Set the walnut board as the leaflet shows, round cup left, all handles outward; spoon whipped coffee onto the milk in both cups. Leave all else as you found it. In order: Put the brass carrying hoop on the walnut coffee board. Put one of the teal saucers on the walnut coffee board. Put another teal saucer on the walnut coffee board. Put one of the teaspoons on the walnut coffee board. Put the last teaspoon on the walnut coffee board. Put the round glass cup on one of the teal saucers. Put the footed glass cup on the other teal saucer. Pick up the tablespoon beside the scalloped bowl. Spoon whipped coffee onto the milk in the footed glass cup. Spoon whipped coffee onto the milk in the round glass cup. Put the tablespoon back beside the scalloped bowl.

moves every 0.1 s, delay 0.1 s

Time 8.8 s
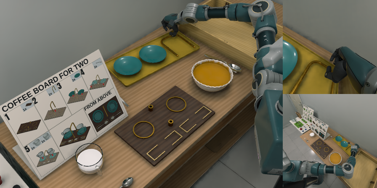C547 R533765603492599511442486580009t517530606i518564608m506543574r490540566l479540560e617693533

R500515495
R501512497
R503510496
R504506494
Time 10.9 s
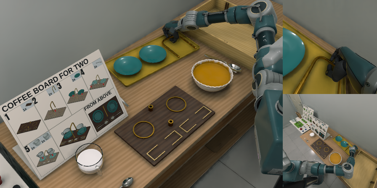C547 R535773599494599510441488580002t517537606i518565608m506543574r490540566l479540560e617694533

hold
Rt500497499i500498499
Rt501500499i501496499m500500498r500500498l500500498
Rt501502498i501494498m500500497r500500497
Rt501504498i501495498m500500497r500500497l500500497
Rt500504498i500496498m500500497r500500497
Rt500503499i500497499m500500497r500500497l501500498
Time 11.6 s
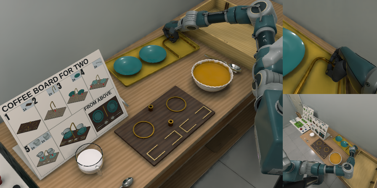C547 R535773599494599510441488580000t518538605i518560606m506543571r490540564l479540558e617694533

Rm500500497r500500497l501501498
Rm500500497r500500497l501501498
Rt500503499i501496499m500500497r500500497l500500498
Rm500500497l500500498
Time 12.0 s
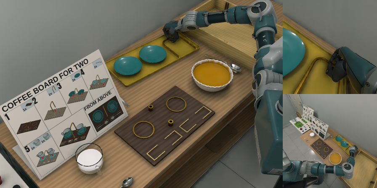C547 R535773599494599510441488580000t518538605i518560606m506543568r490540560l479540555e617694533

Rt500504498m500500497r500501497l500500498
Ri500495498m500501498l500501498
Rm500501498
R501499499m500501499r499501499l500501499
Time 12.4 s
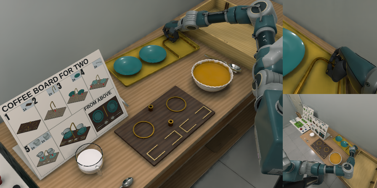C547 R535773599494599510441488580000t518538605i518560607m506544564r491541557l479541552e617694533

Ri501495498m500501499
R501498499r499502499
hold
hold
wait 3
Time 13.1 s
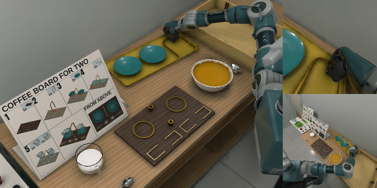C547 R535773600494599510441488580000t518538605i518559607m506545563r490543556l478542551e617694533

R501498498
R501497498
R501495498
R500494498
R500492498
